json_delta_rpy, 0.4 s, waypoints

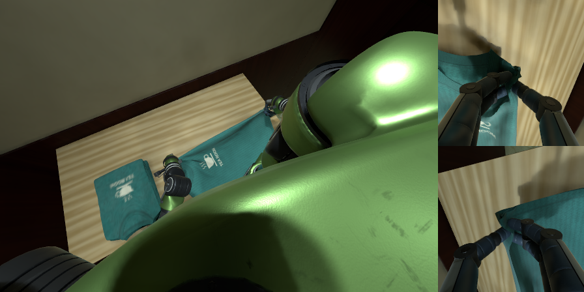R 364 -535 143, 41 -2 -91, -91 6 -41, 0, tips 0 -8 144, 12 4 146, -12 5 146. L 362 57 142, 41 -2 -91, 91 -7 41, 0, tips 0 4 146, 12 -7 148, -12 -9 147. Base. Camera 79 -30 865, 31 -19 -93, -52 -85 0

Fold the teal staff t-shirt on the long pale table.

{"right": {"position": {"x": 0.1, "y": -0.1, "z": 0.1}, "thumb": {"thumb_x": 0.0, "thumb_y": 26.1, "thumb_z": -16.5}, "index": {"index_x": 0.0, "index_y": -20.4, "index_z": -11.5}, "middle": {"middle_x": 0.0, "middle_y": -20.8, "middle_z": -11.7}}, "left": {"position": {"x": 0.1, "y": 0.2, "z": 0.1}, "thumb": {"thumb_x": 0.0, "thumb_y": -30.7, "thumb_z": -20.4}, "index": {"index_x": 0.0, "index_y": 25.6, "index_z": -13.6}, "middle": {"middle_x": 0.0, "middle_y": 24.5, "middle_z": -12.6}}, "base": {"forward": -0.2, "left": 0.0, "turn_left": 0.0}}
